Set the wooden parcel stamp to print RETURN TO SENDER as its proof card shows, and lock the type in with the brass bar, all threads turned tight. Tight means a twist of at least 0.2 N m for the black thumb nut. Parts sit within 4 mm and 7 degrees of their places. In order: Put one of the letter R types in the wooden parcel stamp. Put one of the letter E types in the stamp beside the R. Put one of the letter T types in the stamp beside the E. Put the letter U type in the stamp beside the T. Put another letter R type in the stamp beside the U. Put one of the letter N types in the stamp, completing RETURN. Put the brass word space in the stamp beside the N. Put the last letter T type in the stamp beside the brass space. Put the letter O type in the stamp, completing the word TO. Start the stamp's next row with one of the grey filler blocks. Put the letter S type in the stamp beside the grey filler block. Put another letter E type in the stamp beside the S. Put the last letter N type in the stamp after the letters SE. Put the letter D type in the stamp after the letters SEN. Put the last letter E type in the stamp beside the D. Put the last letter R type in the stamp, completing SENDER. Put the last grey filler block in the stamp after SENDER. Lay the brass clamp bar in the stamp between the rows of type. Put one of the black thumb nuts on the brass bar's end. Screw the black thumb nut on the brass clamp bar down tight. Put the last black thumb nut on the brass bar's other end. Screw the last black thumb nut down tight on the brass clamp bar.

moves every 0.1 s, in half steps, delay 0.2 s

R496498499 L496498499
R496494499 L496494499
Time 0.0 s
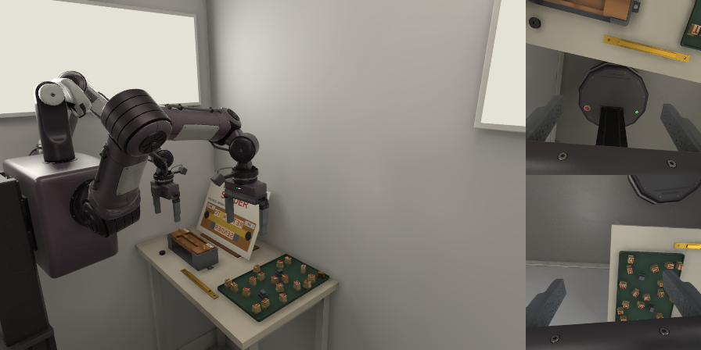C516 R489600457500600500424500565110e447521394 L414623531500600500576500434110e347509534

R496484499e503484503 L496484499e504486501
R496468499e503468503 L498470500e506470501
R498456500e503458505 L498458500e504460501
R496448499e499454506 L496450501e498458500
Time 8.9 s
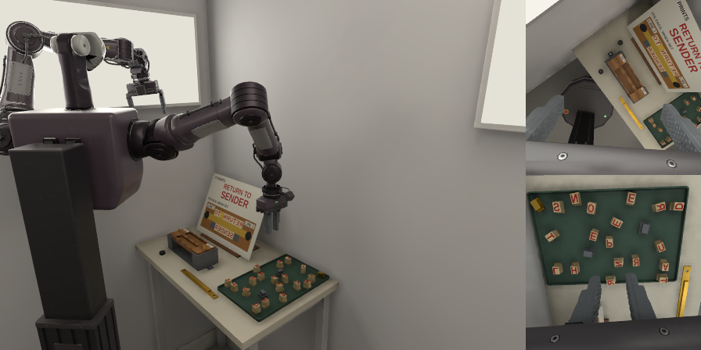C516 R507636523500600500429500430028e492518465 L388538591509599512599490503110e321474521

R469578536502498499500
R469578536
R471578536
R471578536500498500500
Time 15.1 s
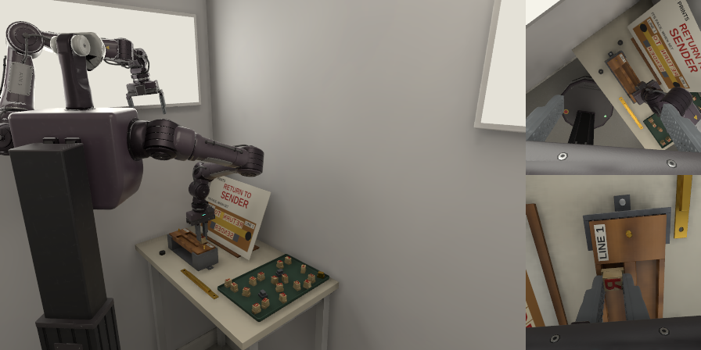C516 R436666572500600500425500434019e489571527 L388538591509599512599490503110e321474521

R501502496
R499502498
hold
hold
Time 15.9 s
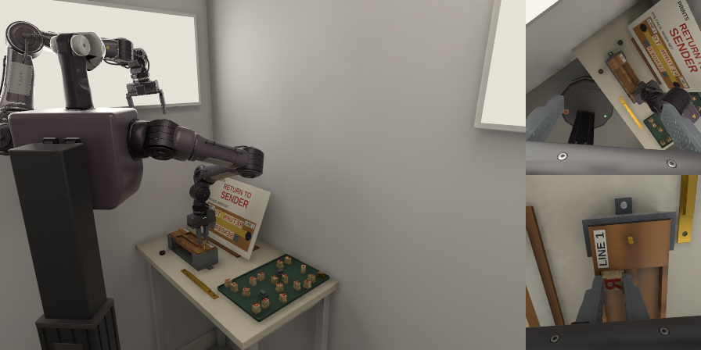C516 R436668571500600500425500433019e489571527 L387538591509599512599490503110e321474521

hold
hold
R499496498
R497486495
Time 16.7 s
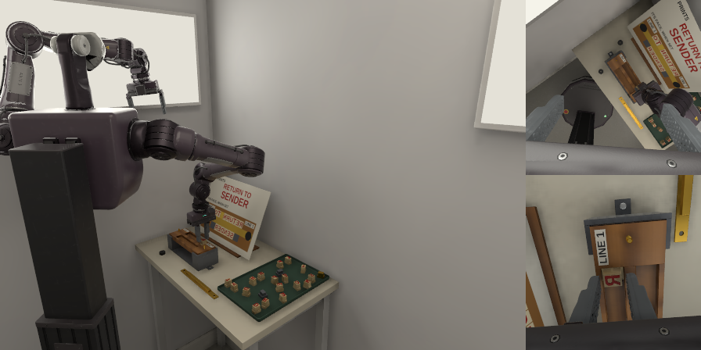C516 R438664570500600500426500433028e491569525 L387538591509599512599490503110e321474521

R596492445500458500500
R608498436500454500500
R613498435500450500500
R613498435500450500500
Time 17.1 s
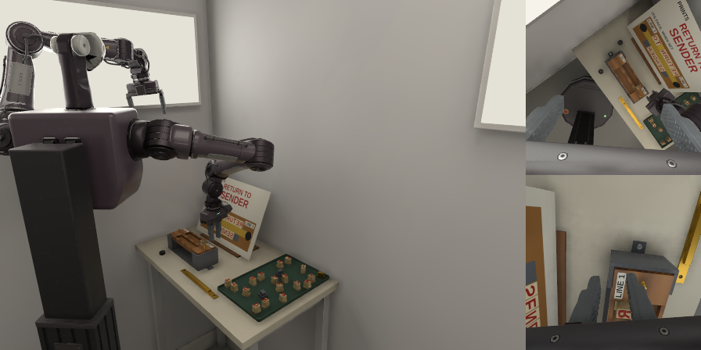C516 R457661560500600500448500415028e500559508 L388538591509599512599490503110e321474521

R610498436500450500500
R610500436500450498500
R613506435500450498500
R615524435500450500500
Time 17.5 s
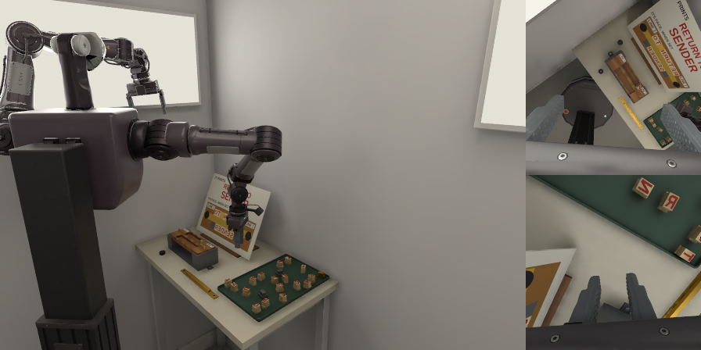C516 R479661547500600500480500402028e502549494 L388538591509599512599490503110e321474521

R613544435502450500500
R610558436502450500500
R603560441500454498500
R570544458500468498500
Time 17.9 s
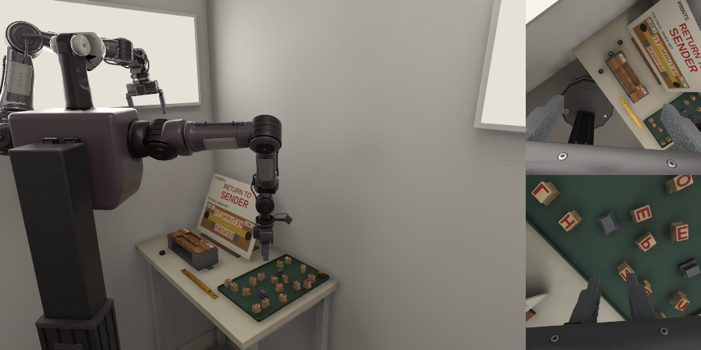C516 R505668533500600500517500402028e502541485 L388538591509599512599490503110e321474521

R537522476500482500500
R513506491500492498500
R501500496
R497498497
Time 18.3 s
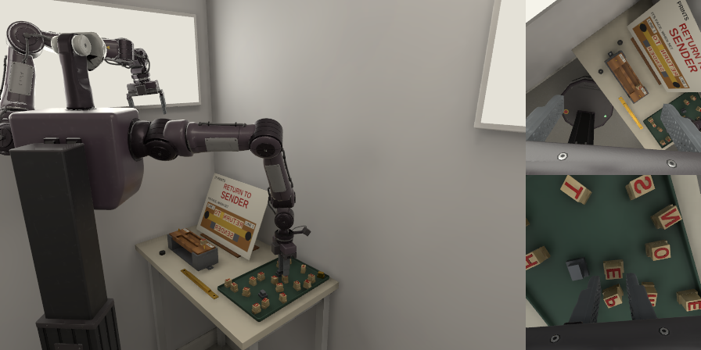C516 R519677525500600500538500407028e502544487 L388538591509599512599490503110e320474521

R499498498500500500500
hold
R498500500
R498508501
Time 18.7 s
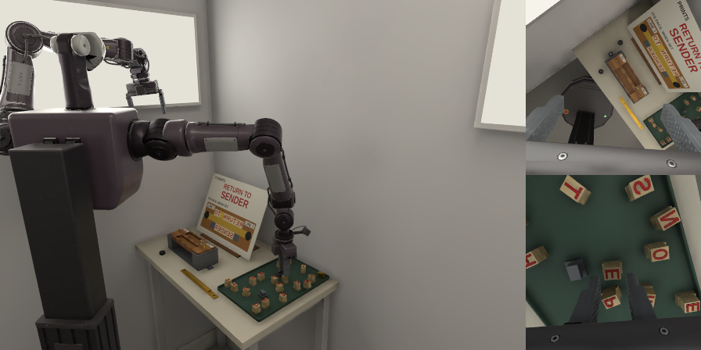C516 R519677525500600500538500408028e502544487 L387538591509599512599490503110e320474521

R498516501
R496520499
R499520498
R499516498
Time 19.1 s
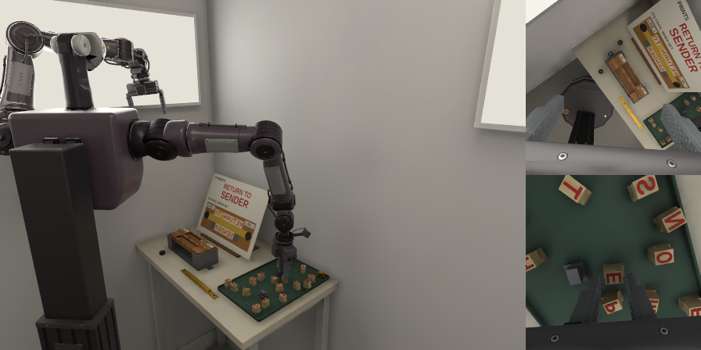C516 R519680526500600500538500408028e502546488 L388538591509599512599490503110e321474521

R499510498500500500486
hold
hold
hold
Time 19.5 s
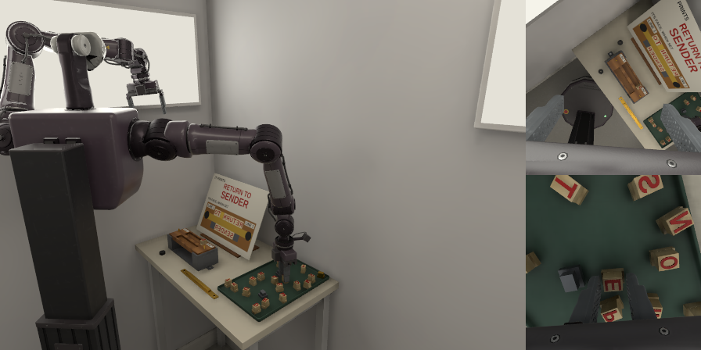C516 R519684525500600500538500408028e502549490 L388538591509599512599490503110e321474521

hold
R498498500500500500491
R498496500
R498484500
R496464499
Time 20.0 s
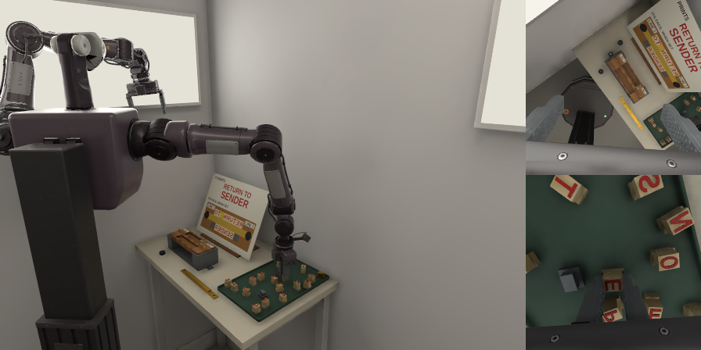C516 R519683526500600500538500408019e502549490 L388538591509599512599490503110e321474521

R484432506500506500500
R465406516500514500500e495456453
R429402536500528500500
R396416555500540500500
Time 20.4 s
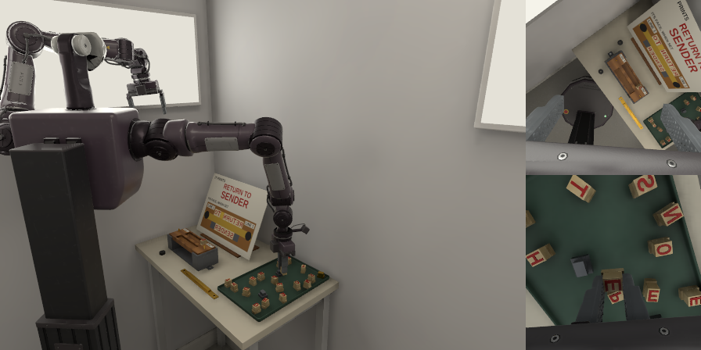C516 R517672527500600500535500406019e502543487 L388538591509599512599490503110e321474521

R384450562498546500500
R379480567500550502500
R376496570500550502500
R378498569500550500500
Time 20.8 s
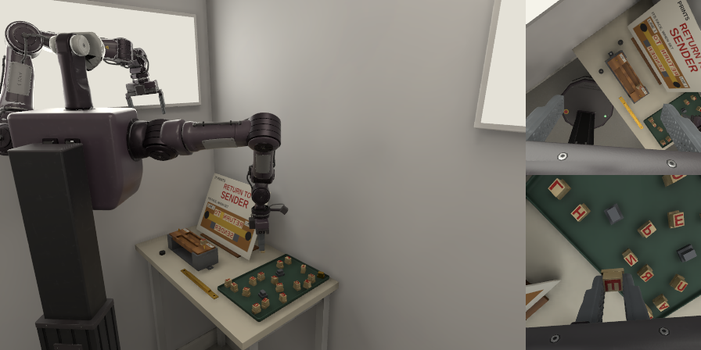C516 R492658541500600500500500400019e502541484 L387538591509599512599490503110e321474521

R379498567500550500500
R377498565500550500500
R377498565500550500500
R377498566500550500500e465560611
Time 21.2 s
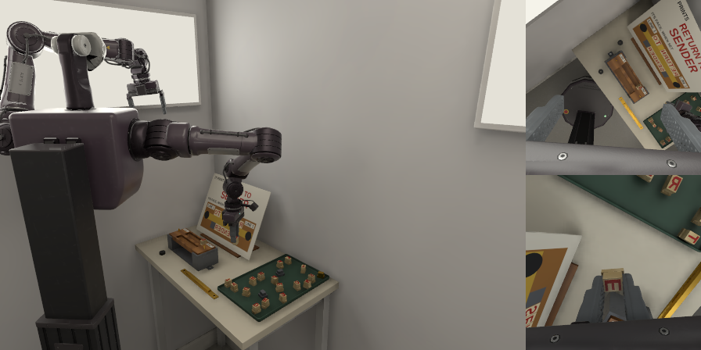C516 R465658557500600500463500407019e501554502 L388538591509599512599490503110e321474521

R381500566500550500500e452556612
R391500560500546500500e445540606
R420500542500534500500e456518580
R453500523500520500500e472502549
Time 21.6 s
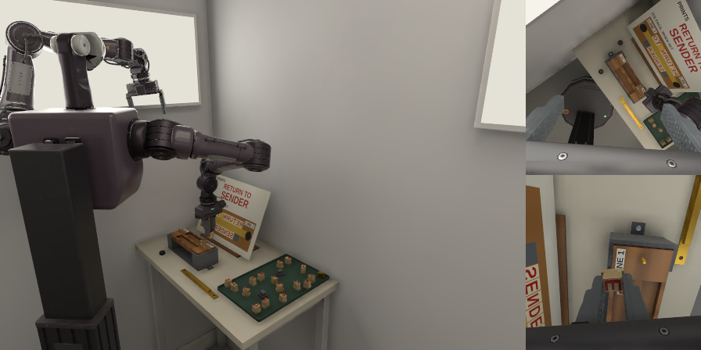C516 R442658570500600500435500424019e495564520 L387538591509599512599490503110e321474521

R480500507e487500521
R494498499502502500500e496498507
hold
hold
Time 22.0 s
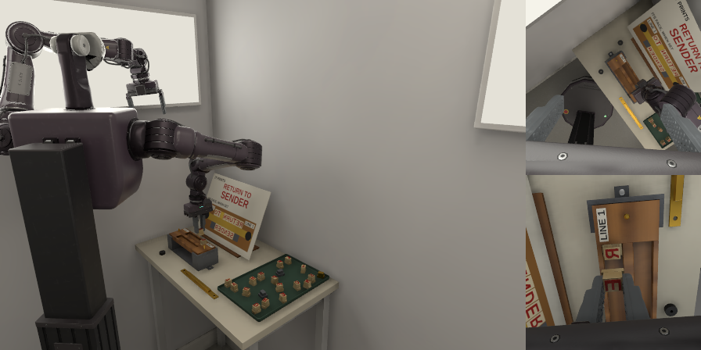C516 R433658575500600500425500433019e488566532 L388538591509599512599490503110e321474521

hold
hold
R499514498
R499528498
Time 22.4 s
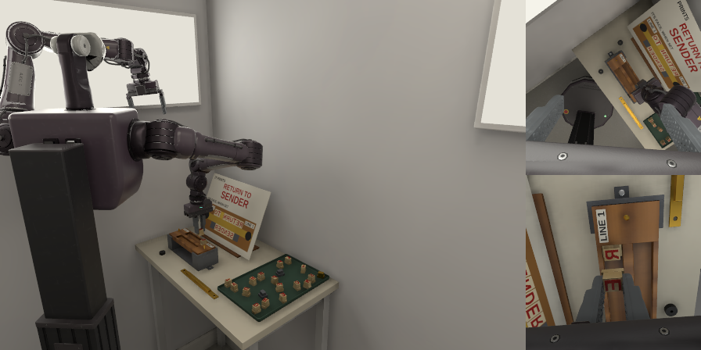C516 R433658575500600500425500434019e488566532 L388538591509599512599490503110e321474521

R499532498
R500528498
R501524496
R499518496
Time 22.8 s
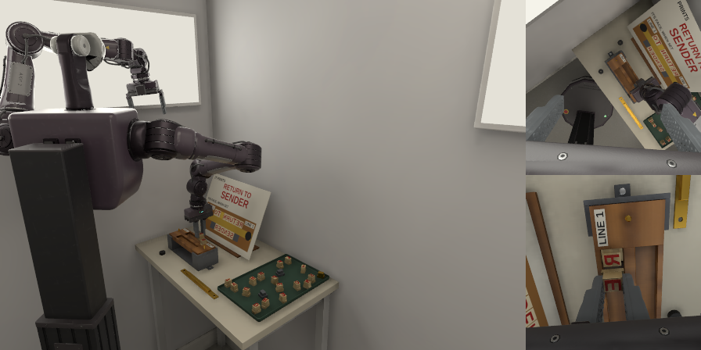C516 R433664575500600500425500434019e487568532 L388538591509599512599490503110e321474521

R501512496
R503506495
R503504497
R500504498
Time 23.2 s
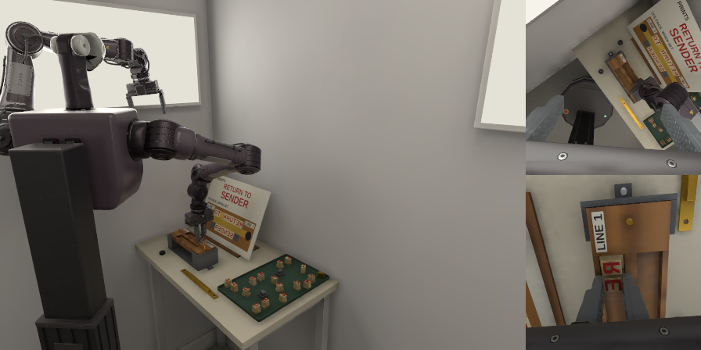C516 R434668574500600500425500434019e487570532 L387538591509599512599490503110e321474521

hold
hold
R500500498500500498510
R500500498500500498509
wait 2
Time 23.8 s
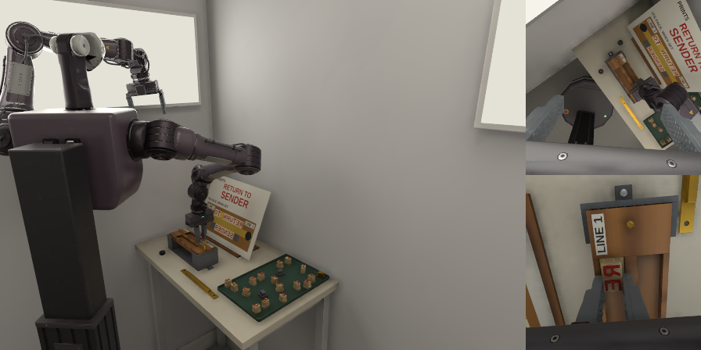C516 R434668574500600500425500434019e487570531 L387538591509599512599490503110e321474521

hold
hold
R496496499
R494486499
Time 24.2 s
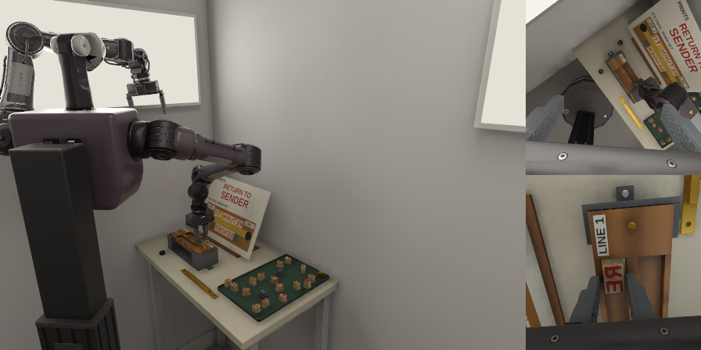C516 R435669574500600500425500434028e487570531 L388538591509599512599490503110e321474521

R497474497500500502500
R506464483
R519462465
R539476433
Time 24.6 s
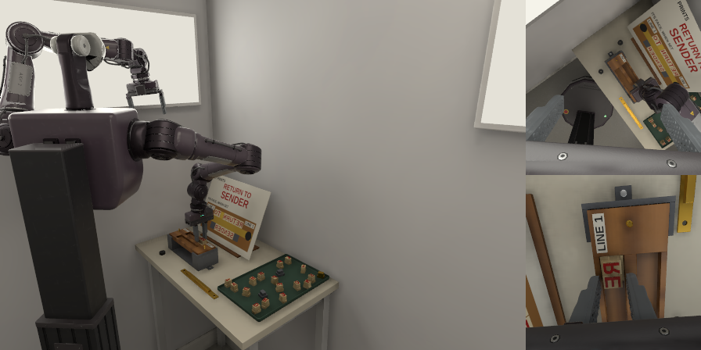C516 R434666574500600500425500433028e488569531 L387538591509599512599490503110e321474521

R559492403500502500500
R566500389
R567506387
R566524389
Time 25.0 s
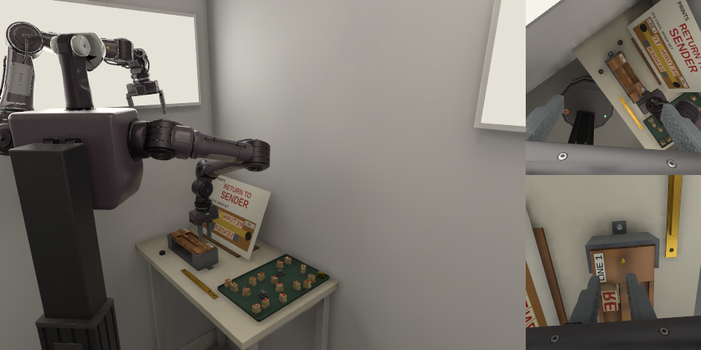C516 R443661560500600500425500434028e496563517 L388538591509599512599490503110e321474521

R566544389500502500500
R564558392
R562562400
R545544427500502498500
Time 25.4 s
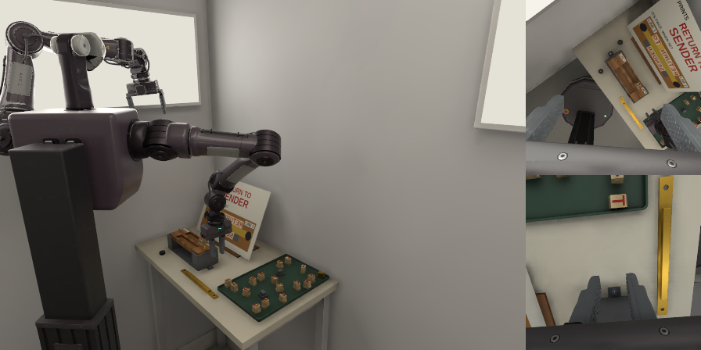C516 R458667535500600500424500435028e502552495 L388538590509599512599490503110e321474521

R525522459
R508508483
hold
R497498497
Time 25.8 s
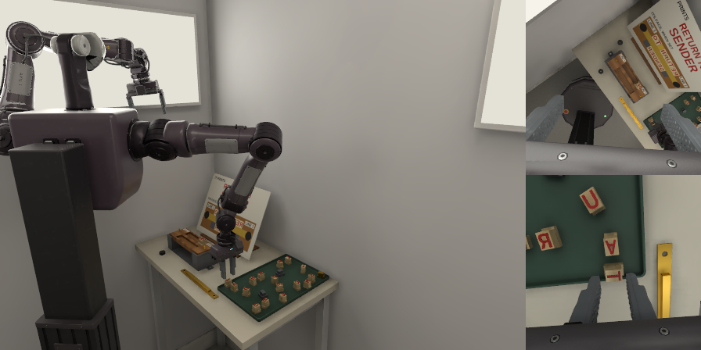C516 R468677519500600500424500436028e502546488 L388538591509599512599490503110e321474521

hold
hold
hold
hold
